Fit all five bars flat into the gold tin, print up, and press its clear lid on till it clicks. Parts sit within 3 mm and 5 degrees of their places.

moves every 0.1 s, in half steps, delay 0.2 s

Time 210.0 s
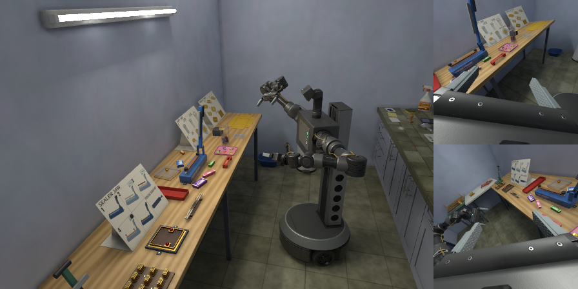C524 R576657763446534423426523563110e598655870 L572710666454528584585543531110e668690588

hold
R500496500 L500496500
R500488500e500488500 L500488500e500488500
R500476500e500474500 L500476500e500474500
R502462500e500460500 L500462500e500460500
R502452500e500456500 L502452500e500456500
R500442500e502450498 L500442500e500456500
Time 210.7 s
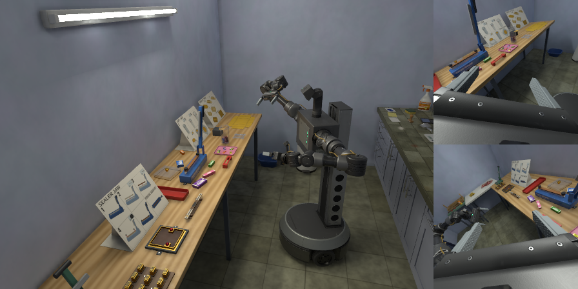C524 R575654763446534423426523563110e598652870 L572707666454528584585543531110e668688588

R500448500e500452498 L500446500e500456500
R500454500e500454500 L500452500e500454500
R500458500e500456500 L500458500e500454500
R500454502e500456500 L500456500e500456500
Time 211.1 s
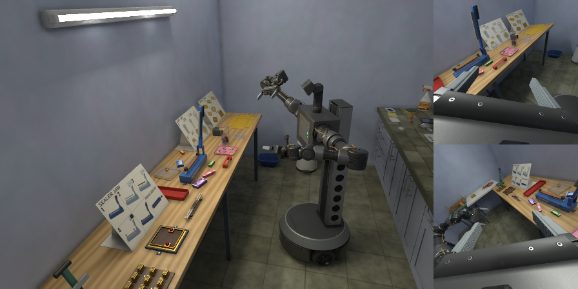C524 R576644763446534423426523563110e598643870 L572697666454528584584543531110e668679588

R500454502e500456500 L500454500e500456500
R500454500e500456500 L502454502e500456500
R500458500e500456500 L500458500e500456500
R500458500e500456500 L500460500e500456500
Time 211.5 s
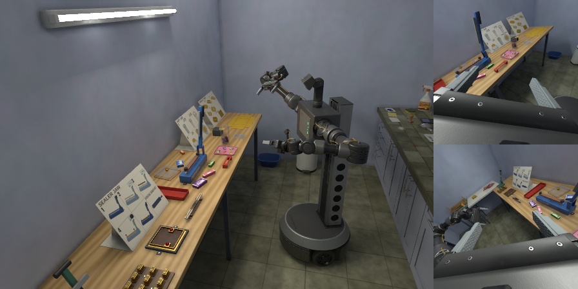C524 R576635763446534423426523563110e598634870 L572688666454528584585543531110e668670588

R500456500e500456500 L500456500e500454500
R500456500e500456500 L500454502e500454500
R502456500e500456500 L500456500e500456500
R502456500e500456500 L500456500e500458500
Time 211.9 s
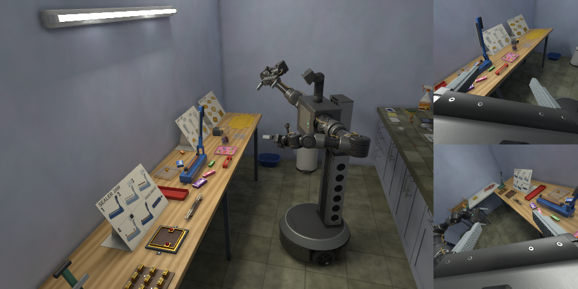C524 R575626763446534423426523563110e598625870 L572679666454528584585543531110e668661588

R500458500e500456500 L500458500e500458500
R500460500e500458502 L500460500e500456500
R500466500e498460502 L500466500e500456500
R500478500e498472502 L500476500e500466500
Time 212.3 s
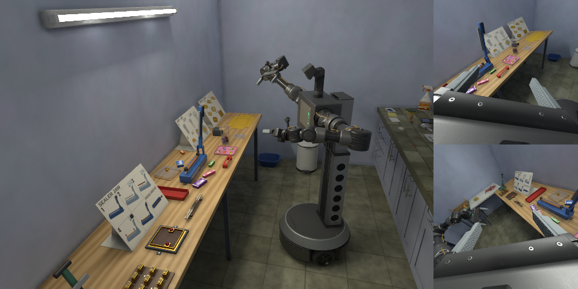C524 R576617763446534423426523563110e598616870 L572670666454528584584543531110e668652588

R500490500
hold
hold
hold
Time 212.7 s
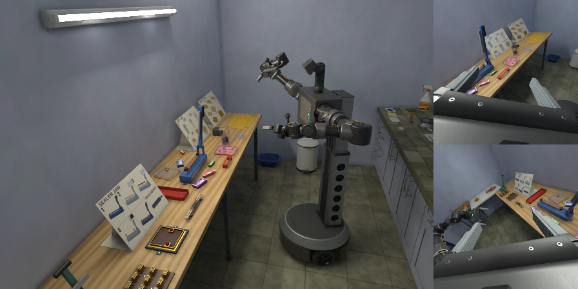C524 R576612763446534423426523563110e598610870 L572666666454528584585543531110e668646588

hold
B501500500
B510500500
B524500500
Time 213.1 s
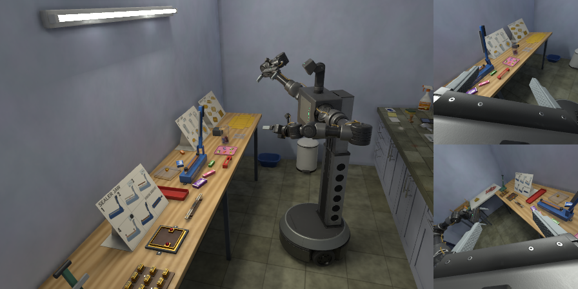C524 R576612763446534423426523563110e598610870 L572665666454528584585543531110e668646588

B540500500
B551500500
B557500500
B556500500
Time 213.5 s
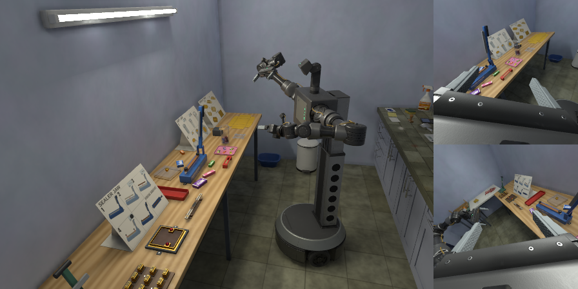C524 R566612762445534423426523563110e589610870 L562665666454528584584544531110e659646588

L506498501 B550500500
B540500500
B524500500
B511500498
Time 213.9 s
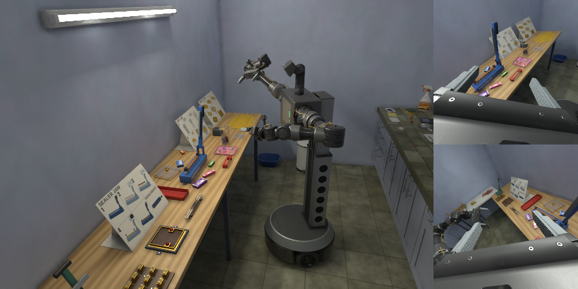C524 R541613761446535423426523563110e566610869 L537666664454528585585543531110e636646586

R512496502 B507500489
B514500475
B524499461
L485504506 B533498448
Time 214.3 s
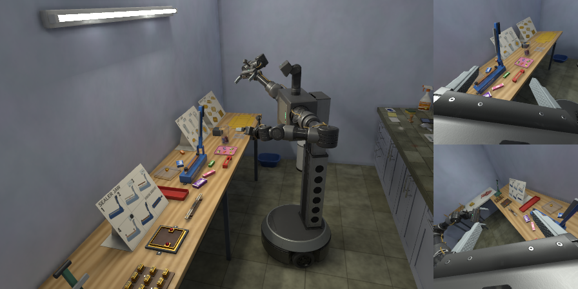C524 R537612763444534425427523564110e560610869 L532665666456528585585544530110e627646586

R479506507 B540498438
B545497431
R505498505 B548497425
B548496423
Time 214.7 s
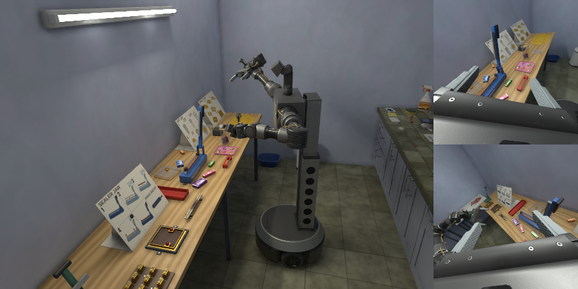C524 R525612779433535434438523575110e566610880 L504666685470528591589543516110e591646590

L501498504 B547497426
B545497429
B541497437
B535498446
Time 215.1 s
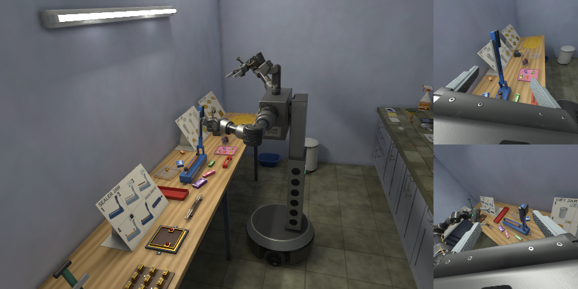C524 R516612805420534451456523587110e578611894 L475665718491528596590543496110e538646606

L507496497 B527499460
R507498495 B518499473
L505498493 B508499486
R504498490 L506498491
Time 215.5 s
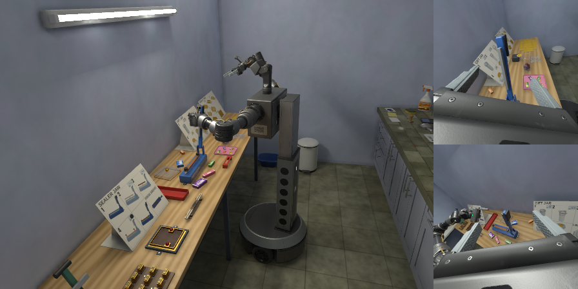C524 R512613824414534463469523592110e587611903 L458666743505528596589543483110e502646624

hold
L503498496
hold
hold
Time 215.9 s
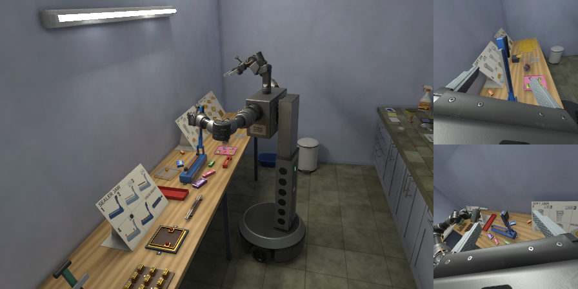C524 R512612824413534464470523593110e588610904 L458665744506528596588543482110e497646627

hold
hold
hold
R497518506501502494500 L485512491496498497500 B500500500
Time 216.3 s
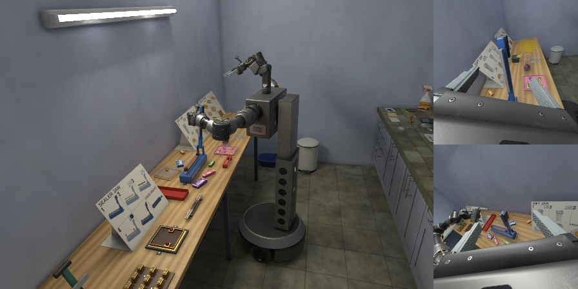C524 R512612825413534464471523593110e588610904 L458666744506528596588543482110e497646627

R491540515504506487500 L464528484491496492492
R484568524506510477500 L441548476486492487500
R479586529509512471500e495492495 L425562473482488485480
R479602531509514469500e495492495 L417576476479484482500
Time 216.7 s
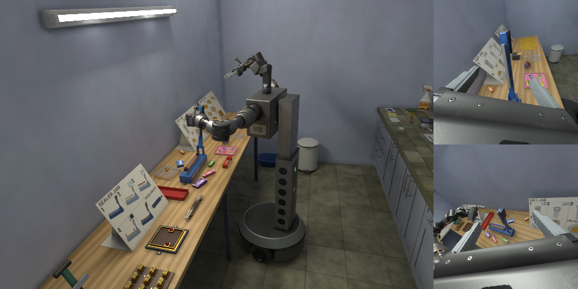C524 R511617826414540467474523594110e588611904 L453669742505531595590540482106e496647628

R480608533509516469500e493488491 L414582483477480480482
R482612534510516467500e478490488 L416586496475478480500
R482608537512516467500e475484482 L419588509473476479481
R480602537512518467500e472474475 L427586524473476481500
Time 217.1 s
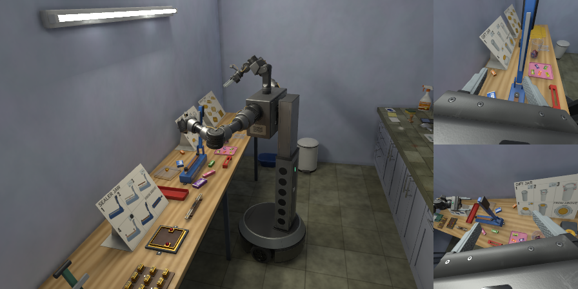C524 R507638832422559478489522597110e586609902 L437684738500544590596525488072e488659633

R481594539514520468500e465472468 L435584538475474482491
R484584538515522470500e453474464 L446576558474472484500
R484578538515522472500e452474461 L457570576476470484496
R484570534513520474500e454474460 L466560592478470486500
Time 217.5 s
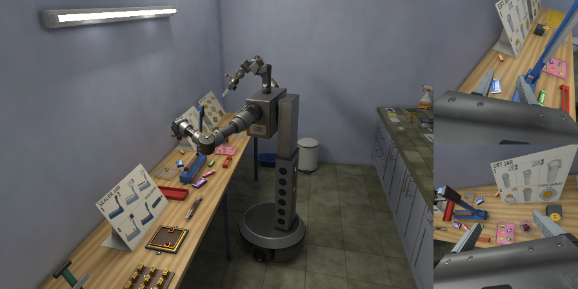C524 R503658840436576493505514599110e580605898 L423701743493559580599511501049e475674646

R486562532512518478500e460474459 L475554601480470488500
R490544523511512484500e467482466 L480548606481472491500
R493526515508508489500 L486544607483472491500e454510606
R499512508 L490542606483472491500e458496606
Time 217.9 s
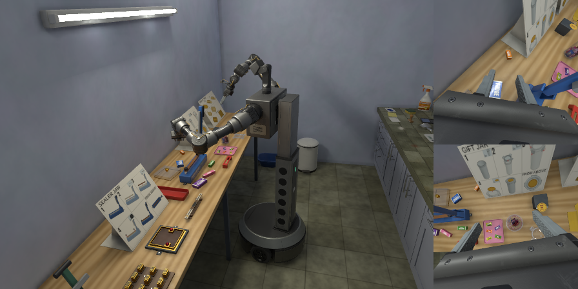C524 R500672847450586507520503598110e571601890 L416714761485571569598502519045e463681665

L490542606485472493500
L491548604487474496500
L491558600488476496500
R500500498 L491568592490476496500
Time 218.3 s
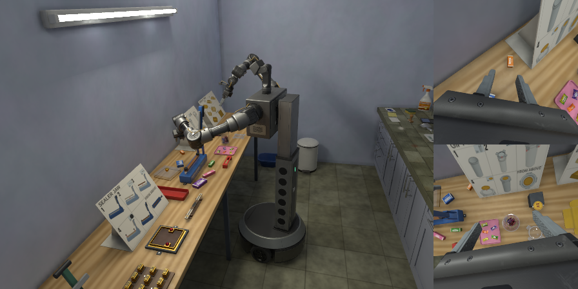C524 R499674848453588511522500597110e567600888 L414723782478579557593499537045e455682687

L491576580490478498500
L492582561492484499500
L495580544496488499500
L496566526
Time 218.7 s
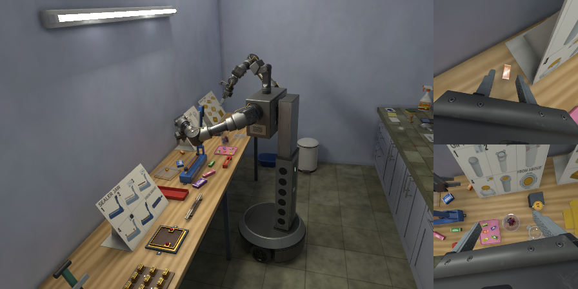C524 R499674848453588511522500597110e567600888 L412737800473584548587499550045e453687708

L498546512
L497522504
hold
hold
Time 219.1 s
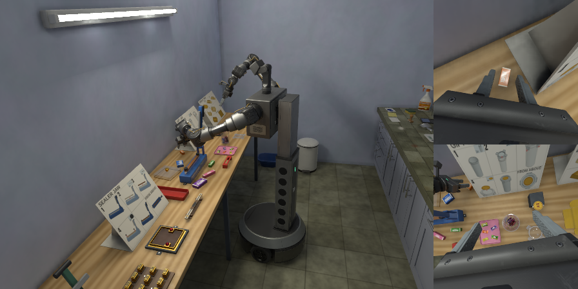C524 R499674848453588511522500598110e567600888 L412749804472584546585500553045e455692716

L500500500
hold
L500512502500502500495
L499534506498504502500
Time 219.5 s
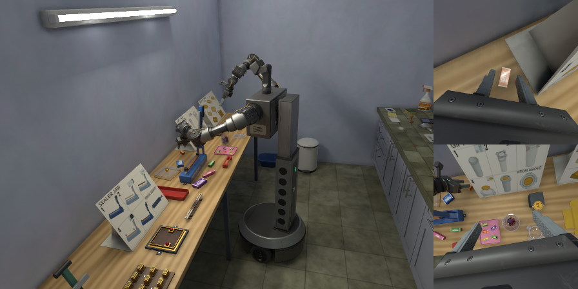C524 R499674848453588511522500598110e567600888 L412749805471584546585500553045e456693716

L501550508498504502490
L499548508
L497534504
hold
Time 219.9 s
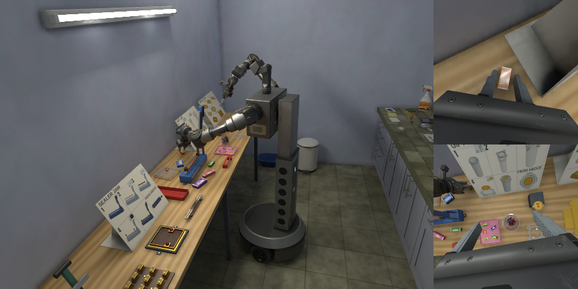C524 R499674848453588511522500598110e567600888 L412756806472584546586501552035e457695717

hold
hold
L500500500500500500481
hold
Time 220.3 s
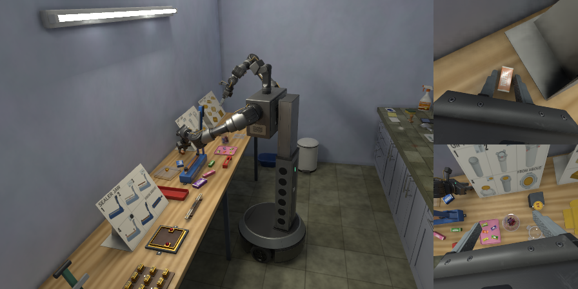C524 R499674848453588511522500598110e567600888 L411759806472584546586501552035e458697718

hold
hold
hold
hold
hold
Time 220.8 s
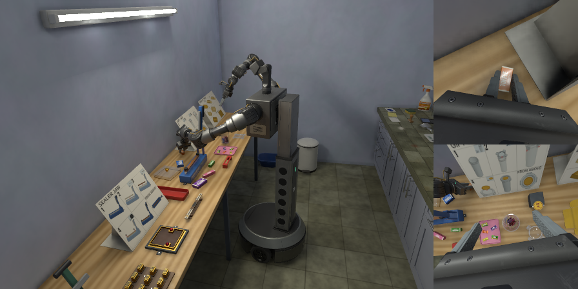C524 R499674848453588511522500598110e567600888 L411759806472584546586501552023e458697718

L500498500500500500490
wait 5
L500478500
L500452500
L501418496
L502404488500498498500
L501402460498490498500
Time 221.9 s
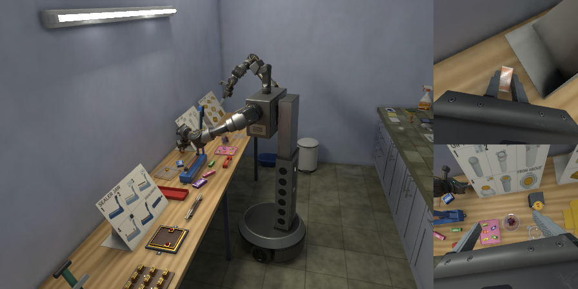C524 R499674848453588511522500598110e567600888 L411755806471584546586501552023e457695718

L499412431498482498500
L498430404496476497500e486456429
L498442392496472497500e486438416
L501452385498470498500e489424407
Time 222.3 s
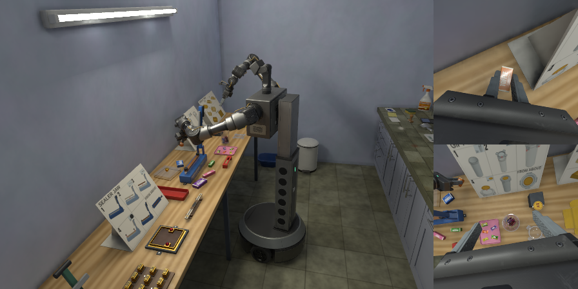C524 R499675848453588510522500598110e567600888 L411737799469584544582501557023e453686712

L501454383498468498500e496420404
L501456385498470498500e504420405
L501456385500470498500e513420413
L501456383500470500500e519422410
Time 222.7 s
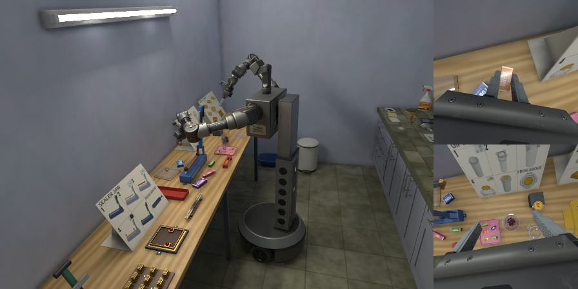C524 R499674848453588510522500598110e567600888 L411726777462585536569501572023e451673694

Re502500500 L501456385500470500500e526426417
Re502502498 L500460392500472500500e529434426
L500462405502474500500e529450436
L500472429502480502500e524466453
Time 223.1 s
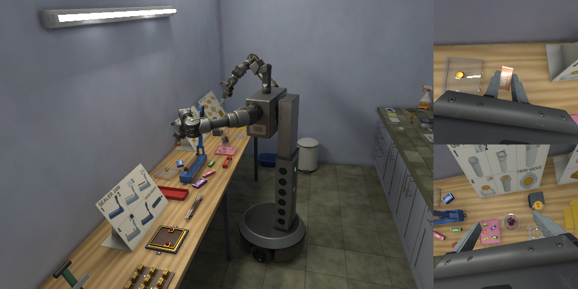C524 R499675848453588510522500598110e567600888 L411717754455585528553500585023e454658676

L500482453500488500500e517478468
L500492478500494500500e509488485
Le503492496
hold
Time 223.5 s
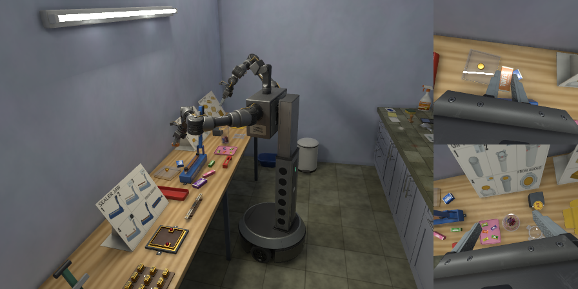C524 R499674848453588511522500598110e567600888 L411711739451584522541500591023e460650665

hold
hold
B498500502
B493500509
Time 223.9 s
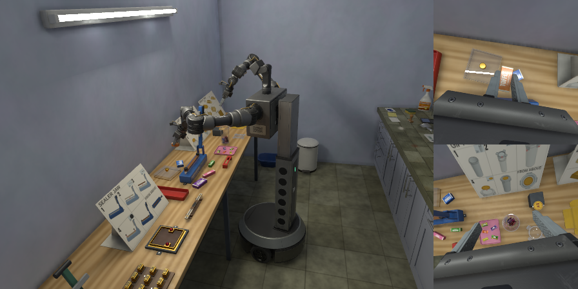C524 R499674848453588511522500598110e567600888 L411711738451584522540500592023e460649665

B485500520
L505496495 B476499531
R505496493 B467499542
L506496491 B460498551
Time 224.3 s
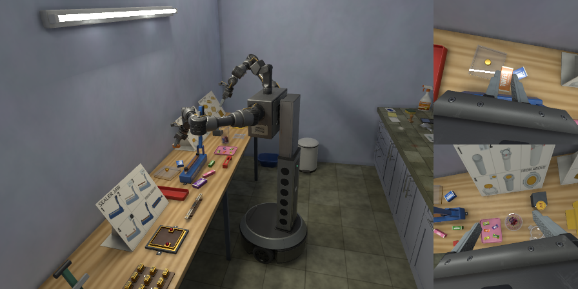C524 R499675843453588508518500598110e567600886 L415711730450584519536500593023e465649660

R505496495 B454498558
R502498498 L505498497 B449497565
B445496571
B441496577
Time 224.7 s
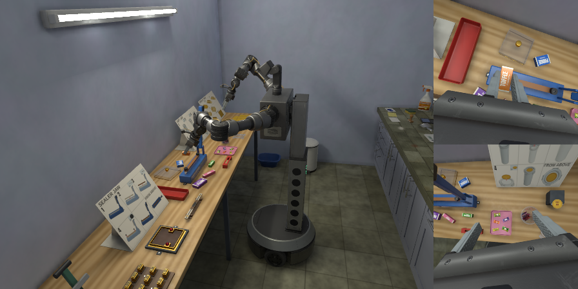C524 R503674819452588501503500600110e563600874 L438711695447584512521499598023e495649636

L502498498 B437495580
R504498499 B436495582
B436495581
B436495580
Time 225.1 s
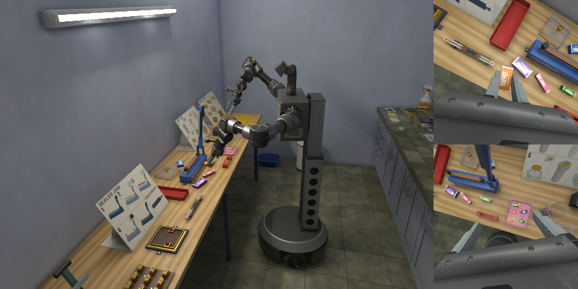C524 R514675788453588490480500598110e560600855 L480711651446584499498499600023e547649608

B439495578
B442496574
B446496567
B451497562
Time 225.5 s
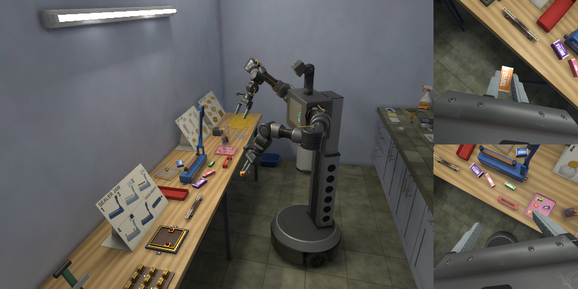C524 R534674759456588480458500591110e562600834 L532711618447584487475499597023e609649591

B458497555
R497500504 L495500503 B464498545
R495502503 B472498535
R495502503 B480499524
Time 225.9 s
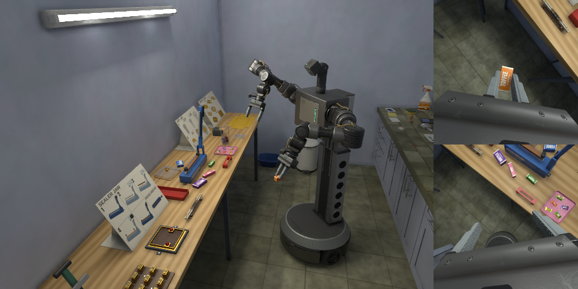C524 R553674741461588472442500582110e568600819 L576711602450584478458499591023e658649589

L493500503 B488499515
R493502503 L491500503 B497499507
B506499508
B514499517
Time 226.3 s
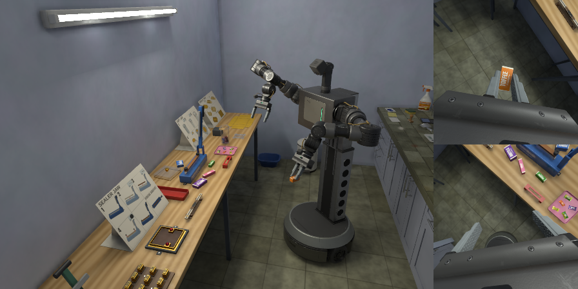C524 R561674736462588470437500578110e571600814 L592710599452584475453499588023e679649591

B521500528
R499502494 L501504494 B528500538
B535501546
L503502496 B543502554
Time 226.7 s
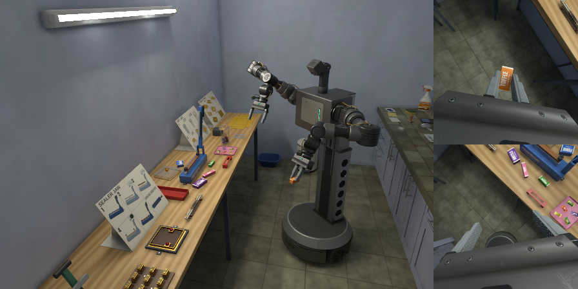C524 R555674729464588468434500575110e565600809 L592710593453584473449500586023e679649590

R496502497 B550503562
L498504498 B555503566
B560504571
R501500496 B564505576
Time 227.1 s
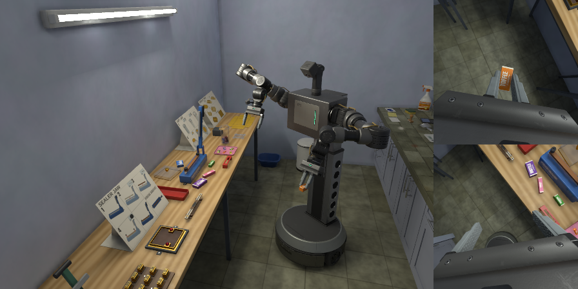C524 R543674701469588463424500565110e543600784 L600710572458584466437500578023e686649583

B568506581
R503500494 L503502496 B570506582
B573507583
B575507583
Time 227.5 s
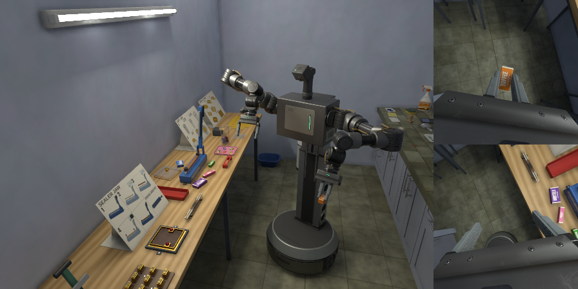C524 R533674658478588457412500547110e516600741 L617711545466584458422500562023e699649574

B576507584
B575507582
B573507580
B570506576
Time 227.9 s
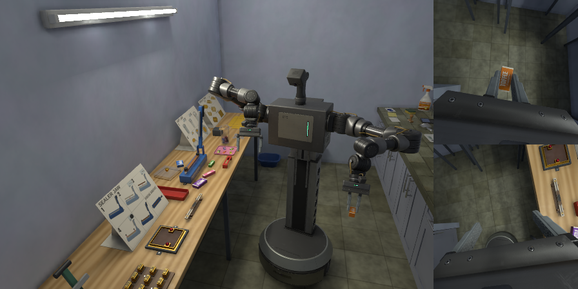C524 R534674608489588453403500523110e496600684 L643711519478584451409500541023e715649567

B568506573
B565505570
B559505563
L500498502 B554504558
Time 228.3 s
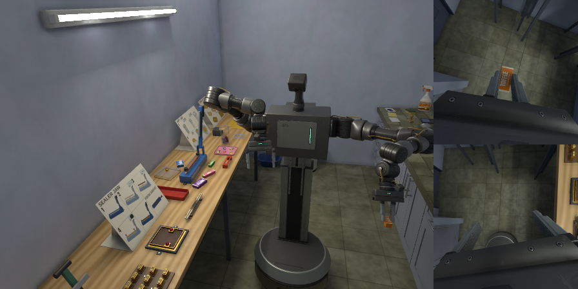C524 R545674562500588452400500500110e491600627 L672711501490584447402500519023e731649565

R499498504 B548503551
L499496504 B542503544
B536503539
B528502529
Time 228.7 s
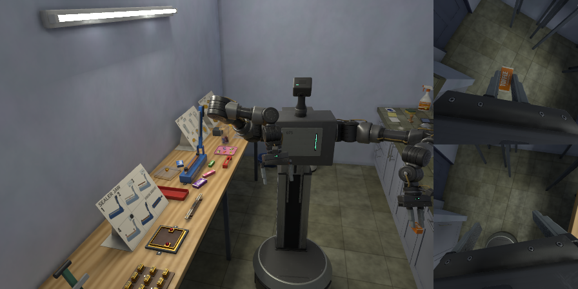C524 R560675530508588453401500484110e496600583 L695711491498584446400499502023e743649564

R499498504 L500500500 B520502518
B513501510
L495494505
B501501497
